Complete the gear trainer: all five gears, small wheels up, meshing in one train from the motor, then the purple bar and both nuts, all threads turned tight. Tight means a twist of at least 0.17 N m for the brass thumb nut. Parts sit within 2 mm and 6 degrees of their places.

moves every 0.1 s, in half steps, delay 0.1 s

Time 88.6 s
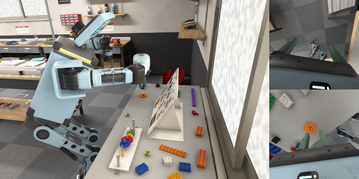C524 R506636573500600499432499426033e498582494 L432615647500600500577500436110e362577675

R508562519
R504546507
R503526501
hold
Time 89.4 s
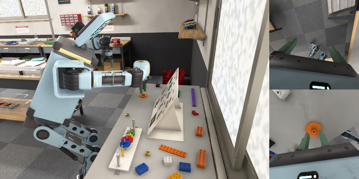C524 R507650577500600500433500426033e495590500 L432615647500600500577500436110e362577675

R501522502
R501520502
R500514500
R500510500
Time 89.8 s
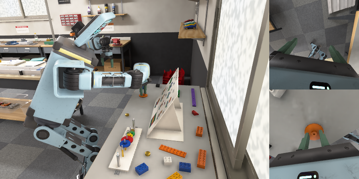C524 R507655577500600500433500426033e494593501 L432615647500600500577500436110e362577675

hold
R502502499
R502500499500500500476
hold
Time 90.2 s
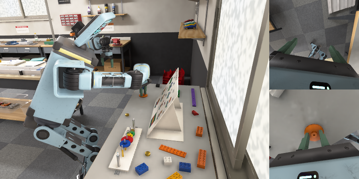C524 R508656577500600500433500426032e494593501 L432615647500600500577500436110e362577675

hold
hold
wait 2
R500472500
R499442498e508464495
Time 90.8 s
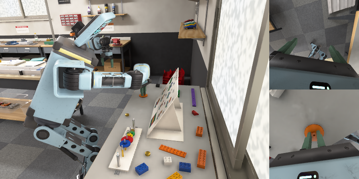C524 R508656577500600500433500426018e494593501 L432615647500600500577500436110e362577675

R496412486
R493398467
R488406437
R481430408
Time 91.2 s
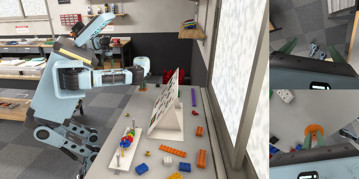C524 R507638573500600500433500426018e497584496 L432615647500600500577500436110e362577675

R478458388e518480388
R477482379e510490379
R474496376e500500379
R473500374e490504378
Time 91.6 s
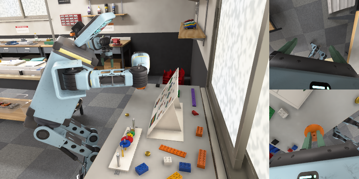C524 R502628551501600501433501426018e501579473 L432615647500600500577500436110e362577674

R475502373e480504377
R473504374e469504379
R474502376e458502377
R475502380e449500381
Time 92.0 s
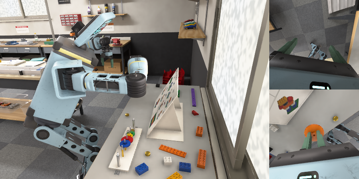C524 R497628523500600500433501426018e496580446 L432615647500600500577500436110e362577674

R478502393e445500397
R482500409e445498412
R485500433
R491502456
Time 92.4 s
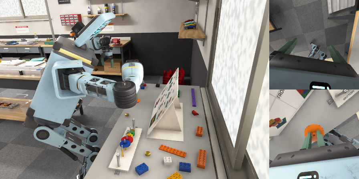C524 R492628500500600500433500426018e484580423 L432614647500600500577500436110e362577675

R495502477
hold
hold
hold
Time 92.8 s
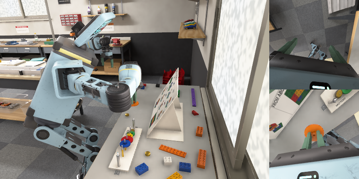C524 R491628494500600500433500426018e480580418 L432615647500600500577500436110e362577675

B500500498
B501501491
B503501482
B505502473
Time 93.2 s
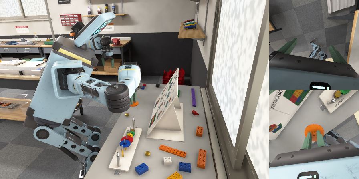C524 R490628492500600500432500427018e479580417 L434615646500600500576500435110e364577675

B506503464
B507503455
B509504448
B510504441
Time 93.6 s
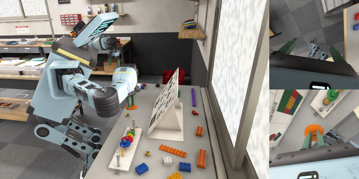C524 R488628482500600500423500436018e469580409 L450615641500600500567500426110e382577678

B511505435
B511505430
B512505425
B513505422
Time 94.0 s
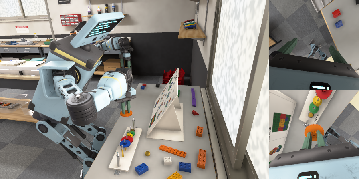C524 R480628464500600500412500453018e448580397 L476615628500600500551500414110e415577678

B513505421
B513505420
B513505420
B513506422
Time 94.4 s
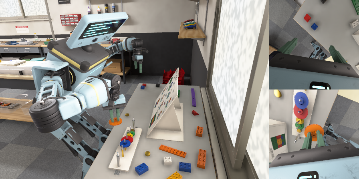C524 R467628445500600500403500475018e420580388 L503615605500600500528500404110e456577669

B513506425
B512505428
B511504433
B510504438
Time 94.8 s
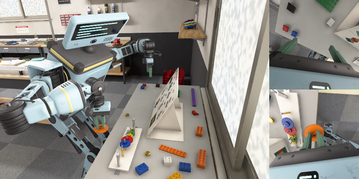C524 R451628432500600500400500498018e391580387 L522615579500600500506500400110e491577651

B509504445
B508503453
B506503461
B505502469
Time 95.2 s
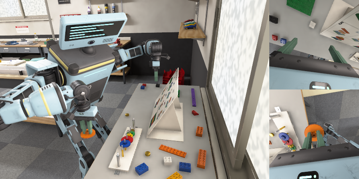C524 R438628424500600500401500514018e370580390 L532615558500600500490500401110e514577633

B503502478
B502501488
hold
hold
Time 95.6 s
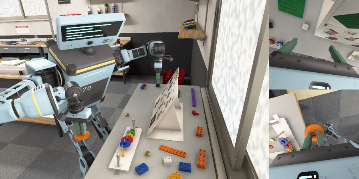C524 R433628422500600500402500520018e362580392 L534615550500600500484500401110e523577624

R521500496500498500500
R547500491500492500500
R572500487500478500500
R589500483500464500500
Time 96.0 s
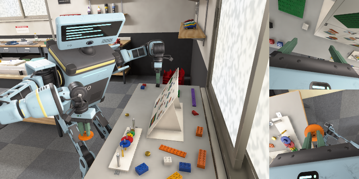C524 R440628421499600500401499515018e367580391 L534615550500600500484500401110e523577625

R598500482499454498500
R602502481499448498500e593498507
R601504480499448498500e588494510
R597508480499452498500
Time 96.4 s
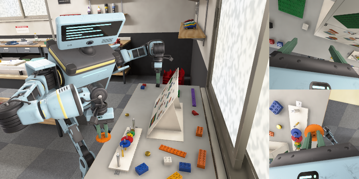C524 R462628417499600501402499479018e386581391 L534615550500600500484500401110e523577625

R583512484499462498500
R563516488499476498500
R540522491499488498500
R518524495499494498500
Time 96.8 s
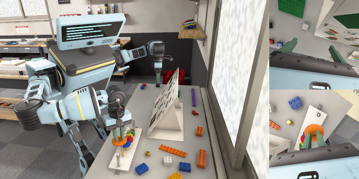C524 R478632413499600500410499456018e402582395 L534615550500600500484500401110e523577624

R506516498
hold
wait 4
R499498498
hold
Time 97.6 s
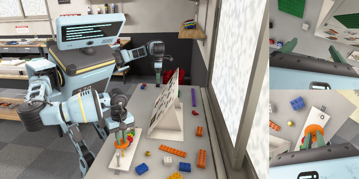C524 R479634413500600500411500455018e404583395 L534615550500600500484500401110e523577624

hold
hold
R500502500
R501506502500496500500
R501508502
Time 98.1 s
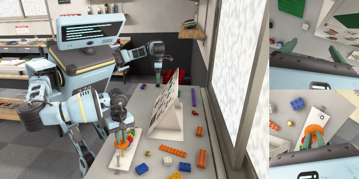C524 R479634413500600500411500454018e404583395 L534615550500600500484500401110e523577624

R500508500500498500500
R500508500
R500508500
R500510500
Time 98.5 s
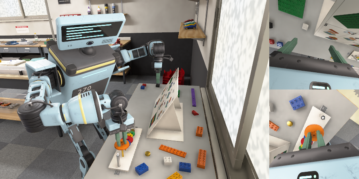C524 R479637413500600500412500453018e404584395 L534615550500600500484500401110e523577624

R500512500
R500512500
R500510500
R500510500
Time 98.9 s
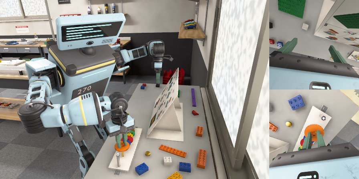C524 R479639413500600500412500453018e404585395 L534615550500600500484500401110e523577624

R500512500
R500512500
R500510500
R500510500
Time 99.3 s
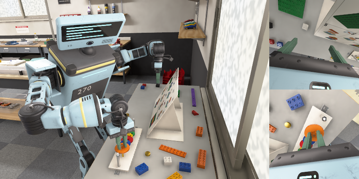C524 R479641413500600500412500453018e404587396 L534615550500600500484500401110e523577624

R500512500
R500510500
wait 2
R500500500
hold
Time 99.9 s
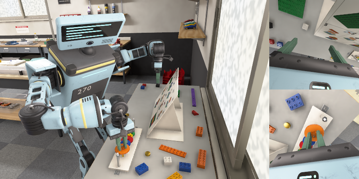C524 R479642413500600500412500453018e404587396 L534615550500600500484500401110e523577624

hold
hold
R502500499500500500510 L510508522500494500460
R500496500500500500509 L520518546500484500460
R500476500 L526524559500464500460
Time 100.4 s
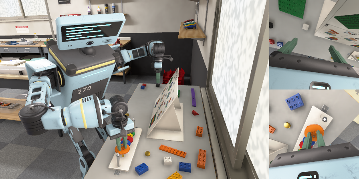C524 R479642413500600500412500453020e404587396 L535615552500600500486500401103e521578626

R495452496 L527524561500444500460
R479426478 L528522554500436500460
R461412458 L528518544500434500500
R446416442 L526514533500432500500
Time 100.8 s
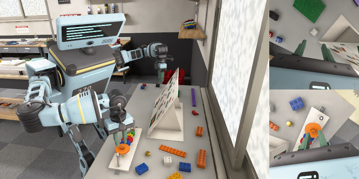C524 R477632411500600500412500453027e402583395 L541620565500600500523500403046e512584634

R438428433e438464485 L525512527502432499500
R440442437e443470489 L525510524502434499500
R448456446e448478493 L529510522500434500500
R461470458 L531512518500432500500
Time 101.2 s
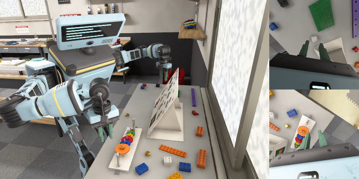C524 R465616398500600500412500453027e389576392 L547623571500600500568500427034e509585636

R474480471 L531510515500432500500
R489488486 L532508513500434500500
L534508509500434500500e508502495
R500500500 L535508506499434498500
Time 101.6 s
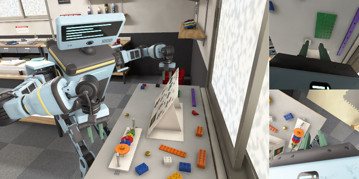C524 R459611391500600500412500453027e383574391 L554625575499600500595501470034e509584636

L535506503501434497500
L536504500500432500500
L536504496500432500500
L536504493500434500500
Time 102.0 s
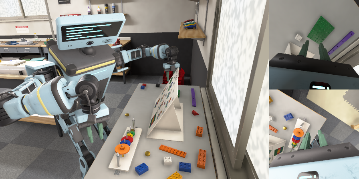C524 R459611391500600500412500453027e383574391 L562627576500600500598500521034e512583634

L535502492500434500500
L534502490500432500500
L535502487500432500500
L535502487500434500500
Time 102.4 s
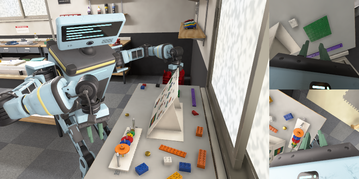C524 R459611391500600500412500453027e383574391 L569628574499600500575501567034e517580630

L533500485502434499500
L532500484502432499500
L532500484499432498500
L532502484499434498500
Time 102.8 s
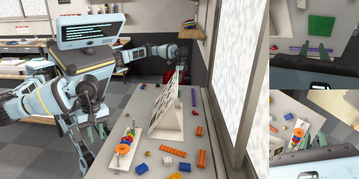C524 R459611391500600500412500453027e383574391 L577628571499600500532500595034e523578624

L533504485500434500500
L532506484500432500500
Re499500498 L531508485500432500500e520488475
L531508485500434500500
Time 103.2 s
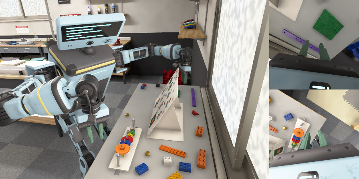C524 R459611391500600500412500453027e383574391 L584629567499600500481500598034e528577619

L532510484500434500500
L532518484500432500500
L533520485500432500500
Re499500498 L533530485500432500500e520494468
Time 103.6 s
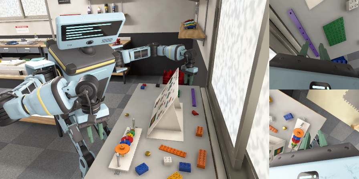C524 R459611391500600500412500453027e383574391 L591631564499600500435500576034e532575613

L534540483502434499500
L531550485501442497500
L521562489499452498500
L511556495500470500500
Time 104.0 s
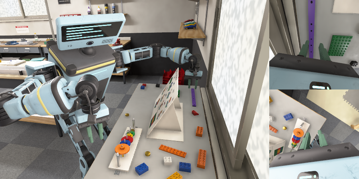C524 R459611391500600500412500453027e383574391 L598640560500600500407500537034e537575605

L506542498500488500500
L502522499
hold
L500498500500500500500
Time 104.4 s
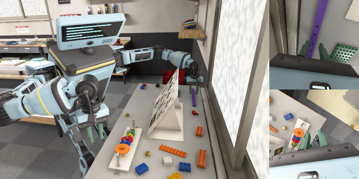C524 R459611391500600500412500453027e383574391 L600649560500600500403500523034e538578602

hold
L500500500
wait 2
L500502500
L500508500
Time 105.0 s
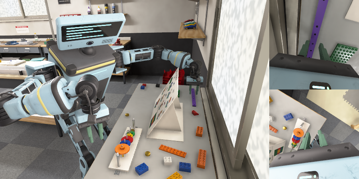C524 R459611391500600500412500453027e383574391 L600649560500600500403500523034e538578602

L500512500
L503512501
L503510501
L502510499
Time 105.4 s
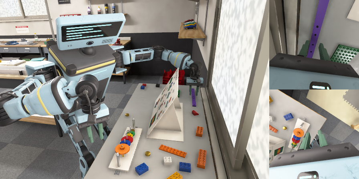C524 R459611391500600500412500453027e383574391 L600652560500600500403500523034e538578601

L502512499
L500512500
L500512500
L500510500
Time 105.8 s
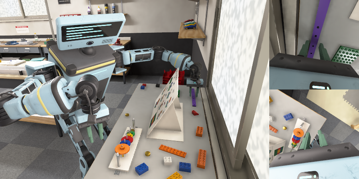C524 R459611391500600500412500453027e383574391 L601654560500600500403500523034e539579601

L502510499
L502512499
L500510500
L499506503
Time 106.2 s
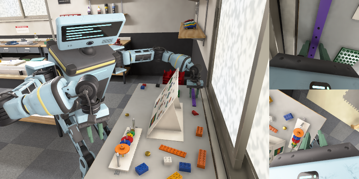C524 R459611391500600500412500453027e383574391 L601656560500600500403500523034e539580600

hold
L500502500
L500500500500500500477
L500500500
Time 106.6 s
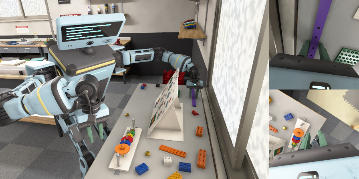C524 R459611391500600500412500453027e383574391 L601657560500600500403500523034e539580600

hold
hold
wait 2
L500472500
L500440500
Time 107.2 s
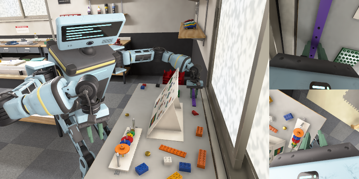C524 R459611391500600500412500453027e383574391 L601657560500600500403500523023e539580600

L499408498
L499388498e494466513
L496376498500502500500e493462507
L495374496500504500500
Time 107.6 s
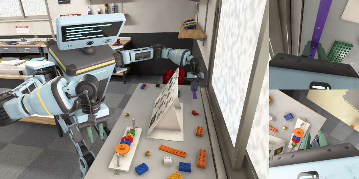C524 R459611391500600500412500453027e383574391 L601639560500600500403500523023e538575603

L493376493501508502500
L491374489501512502500
L486374485500520500500
L481376481500526500500
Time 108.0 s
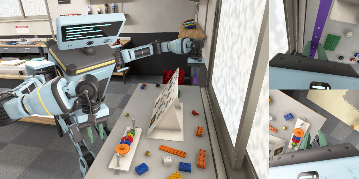C524 R459611391500600500412500453027e383574391 L599611558500600500404500529023e537568602

L474380474500532500500e505450471
L467386464500538500500
L451400451502546499500
L437420436500550500500e498456475
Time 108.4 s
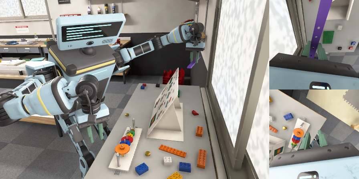C524 R459611391500600500412500453027e383574391 L594584553500600499414500551023e538558597

L426454422501554502500e495468482
L416484414501558502500e501482480
L412498409500560500500e503490479
L411500407498558501500e505488471
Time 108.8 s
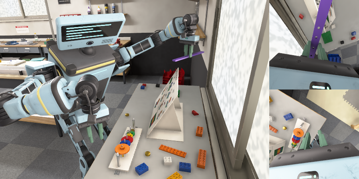C524 R459611391500600500412500453027e383574391 L578573536500600501442500581023e537551592

L411502407498558501500e507486462
L411502407498558501500e506482453
L410502408498558501500
L410502408501558502500
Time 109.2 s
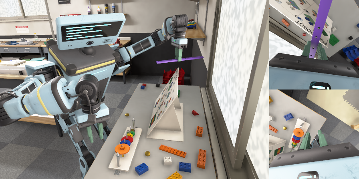C524 R459611391500600500412500453027e383574391 L558573516501600500483500598023e538548584

L411500407501558502500
L411500407498560501500
L411502407498560501500e492480422
L410502408498558501500e487478413
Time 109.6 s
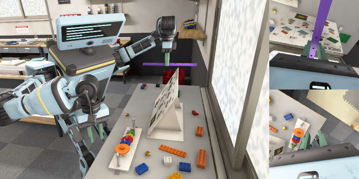C524 R459611391500600500412500453027e383574391 L539573496500600501527499596023e539544568

L410500408498558501500e482484409
L412500409498558501500e476488404
L412500409500558500500
L411500410500558500500
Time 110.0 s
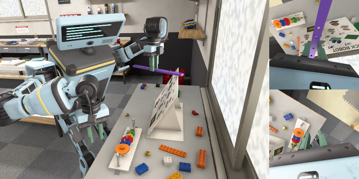C524 R459611391500600500412500453027e383574391 L519573476500600500567500574023e534540548

L411502410498558501500
L414506411498556501500
L417526416498556501500
L422548420497554499500
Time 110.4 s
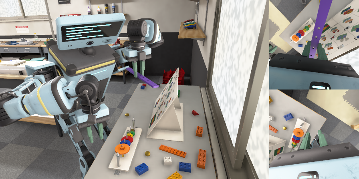C524 R459611391500600500412500453027e383574391 L499573456500600501592500538023e524540526

L435576433497550499500
L449598447500544500500e476546449
L465612461500536500500
L474618471498530501500
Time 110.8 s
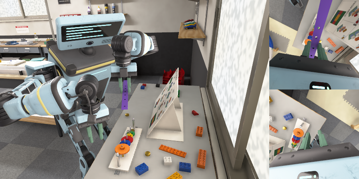C524 R459611391500600500412500453027e383574391 L483592440500600501600500497023e515551508

L484622482498524501500
L491620489497518499500
L493606493497512499500
L495588496500508500500
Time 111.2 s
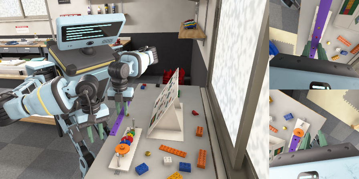C524 R459611391500600500412500453027e383574391 L480616437500600500598500481023e516562505

L499566498
L500546500
L500522500
hold
